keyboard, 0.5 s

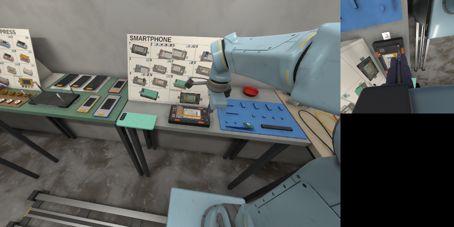R 153 327 351, 1 100 0, -10 0 -100, 7. Base. Head 8 46. Camera 427, 0 72 70, 100 0 0

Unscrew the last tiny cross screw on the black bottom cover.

> a3 s2 q53 x7
